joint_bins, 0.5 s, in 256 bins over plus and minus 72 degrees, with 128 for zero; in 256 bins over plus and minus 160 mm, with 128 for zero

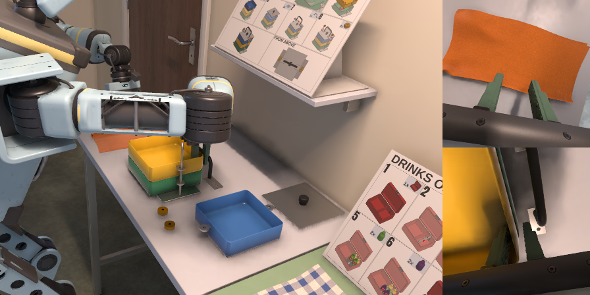R joints 122 39 -106 105 91 -76 -25, 492 -183 73, 0 0 -100, 100 -1 0, 22. L joints 103 60 -90 120 -90 65 -32, 428 201 60, 1 -37 -93, -100 -2 0, 40. Torso joints 407. Base. Camera -88 -1098 711, 51 72 -48, 84 -54 9

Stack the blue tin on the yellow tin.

137 131 132 129 138 120 117 60 127 128 128 128 128 128 128 94 130 128 128 128
